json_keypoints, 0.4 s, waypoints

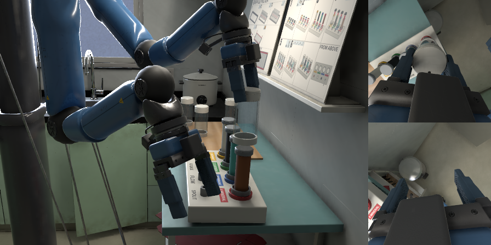R 376 -486 177, 34 -32 -88, -68 -73 0, 94. L 520 -248 323, 20 -18 -96, -67 -74 0, 60. Base. Camera 310 -1028 486, 7 96 -28, 100 -7 2
{"right": {"points": [335.3, -447.6, 283.0, 415.3, -444.4, 176.9, 337.7, -528.0, 177.3]}, "left": {"points": [495.2, -226.0, 438.6, 492.8, -277.5, 323.1, 546.6, -218.4, 323.3]}, "base": [0.0, 0.0, 0.000]}

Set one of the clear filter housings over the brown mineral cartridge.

{"right": {"points": [334.8, -446.8, 283.5, 414.8, -443.7, 177.4, 337.3, -527.3, 177.8]}, "left": {"points": [498.9, -225.5, 361.4, 496.2, -273.6, 245.5, 546.4, -219.3, 245.3]}, "base": [0.0, 0.2, 0.000]}
